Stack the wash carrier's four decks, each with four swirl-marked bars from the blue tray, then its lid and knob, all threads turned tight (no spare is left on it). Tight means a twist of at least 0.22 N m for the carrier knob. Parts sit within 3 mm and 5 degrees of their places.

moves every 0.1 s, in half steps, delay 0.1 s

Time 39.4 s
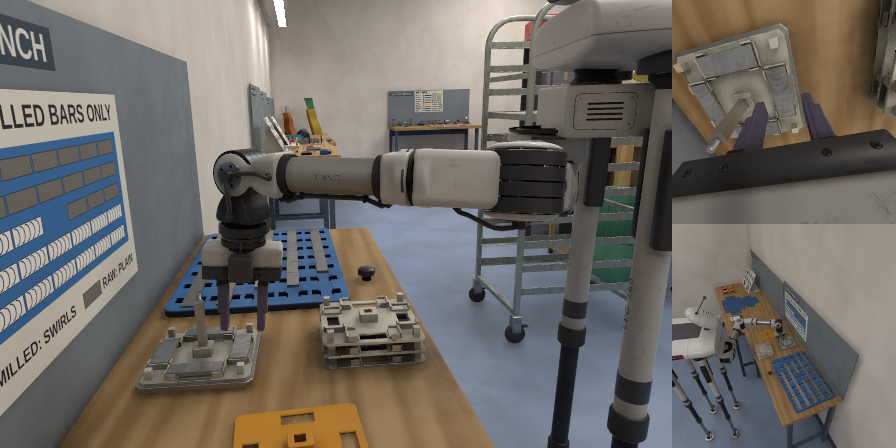C514 R465579416493600499600507506042e555521389

R588454520499498496500
R601458525501498496500
R605466527501500494500
R605474525501500494500
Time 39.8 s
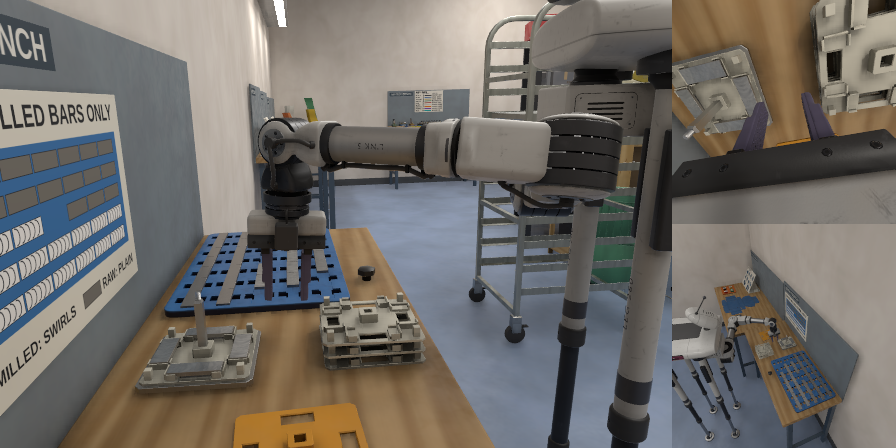C514 R484569421495600499600505507042e567514385

R605478525501500494500
R601486525
R589494522501500496500
R568506516501500496500
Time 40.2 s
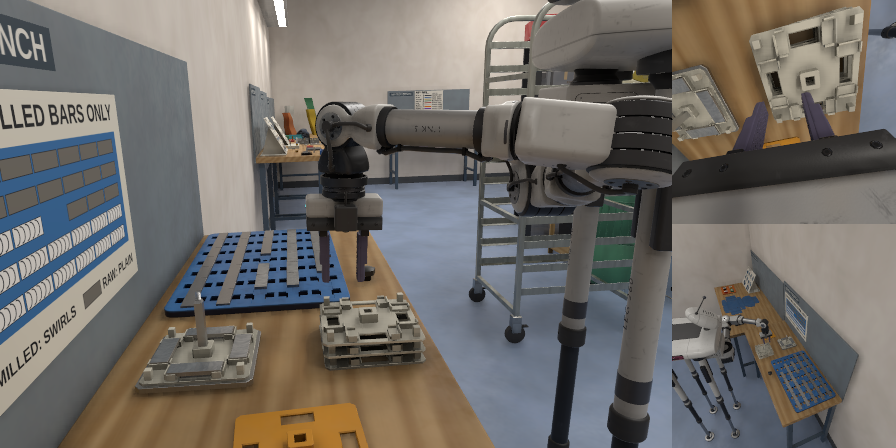C514 R505565426498600499600502507042e583511382

R545514512
R523512506503500496500
hold
hold
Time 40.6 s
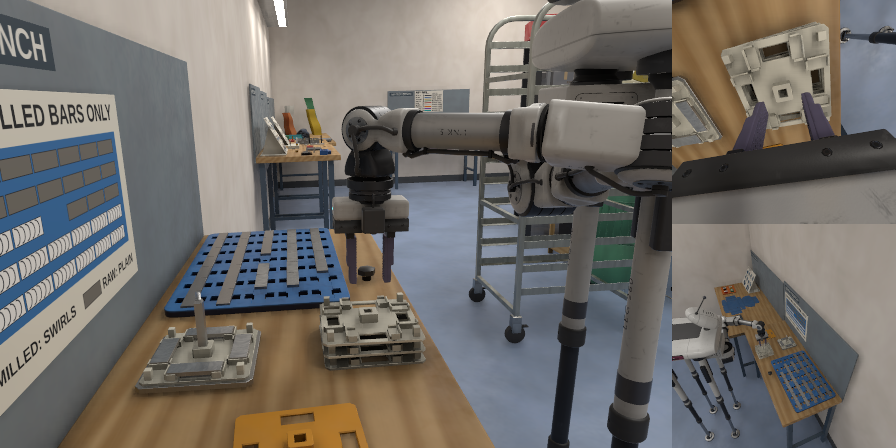C514 R513567428500600500600500507042e591511381

hold
R498514498
R497528495
R497536495
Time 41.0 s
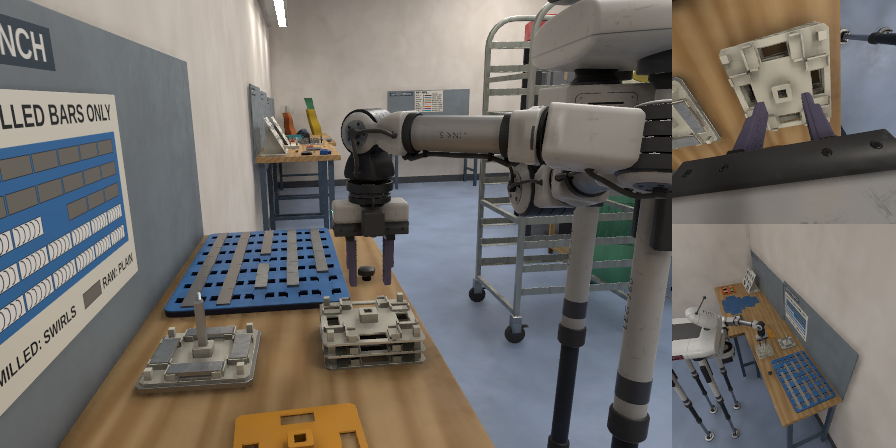C514 R513569428500600500600500507042e591512381

R497536493
R497536493
R497536495500502498500
R498534498
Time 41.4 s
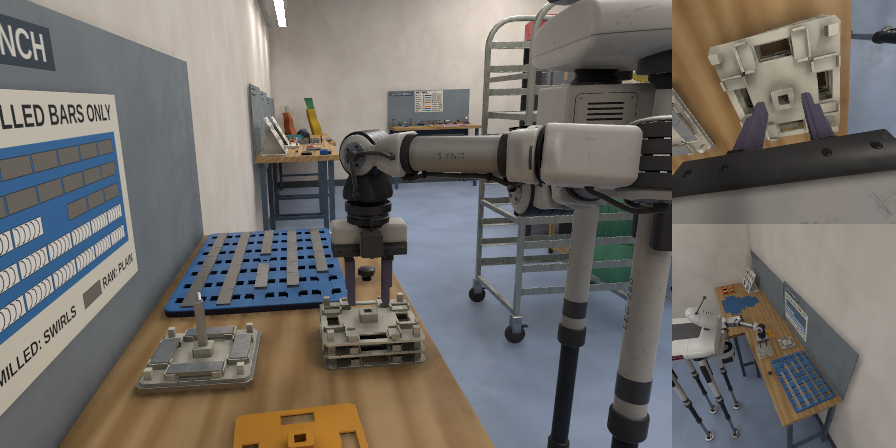C514 R512576426500600500600500507042e590515380

R498532500
R500520500
R500508500
hold
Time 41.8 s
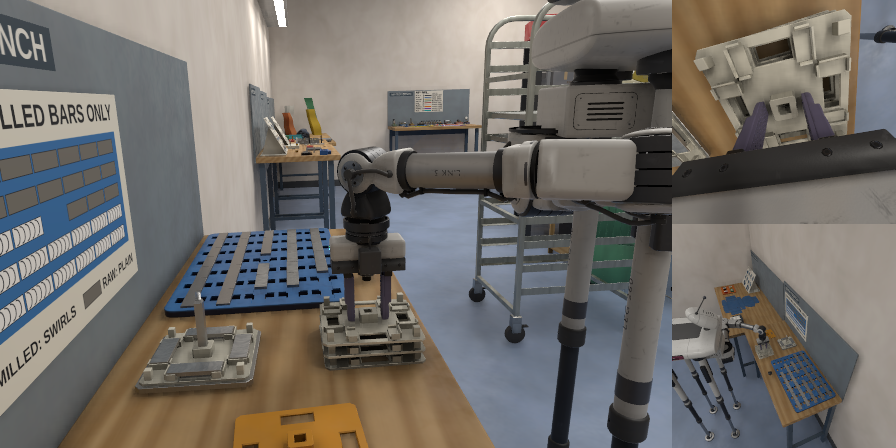C514 R512582426501600500600499506042e589518380

hold
R500500500500500500476
hold
hold
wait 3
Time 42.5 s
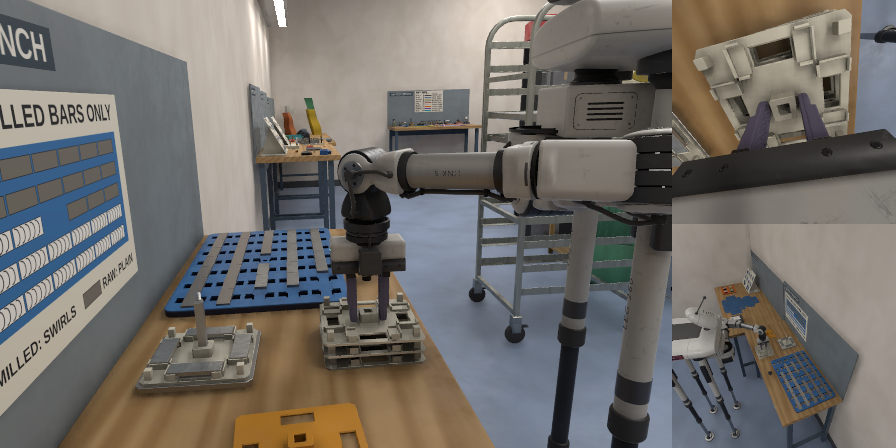C514 R512582426501600500600499506028e589518379

hold
hold
R500486500
R498470500
R486452497
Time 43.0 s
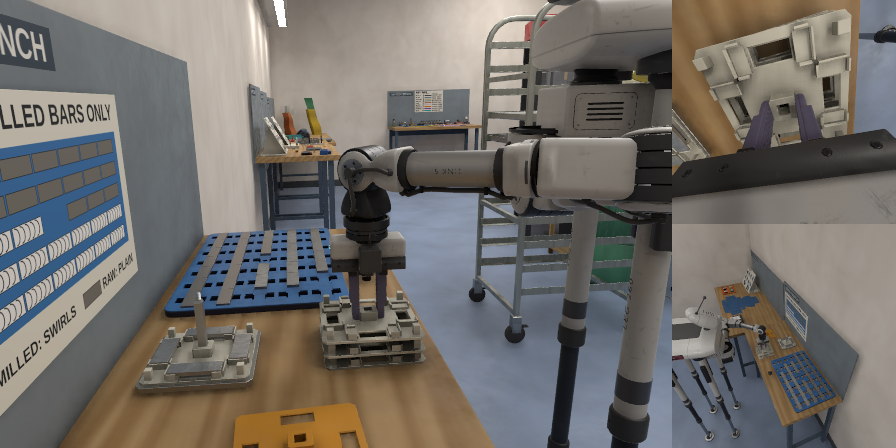C514 R512580426501600500600499506027e589518380

R467442494
R437440489
R413444484
R399452484498500502500
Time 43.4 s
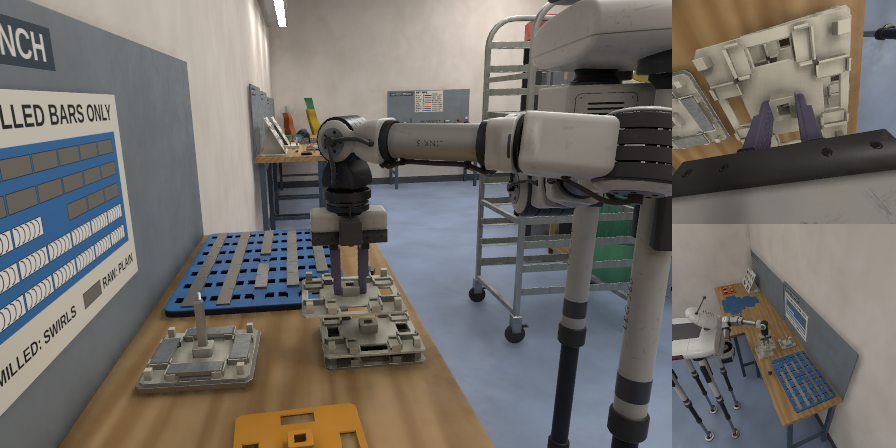C514 R503569424502600501600498506027e584513381

R394458481498500502500
R390466480
R388472480
R388478480
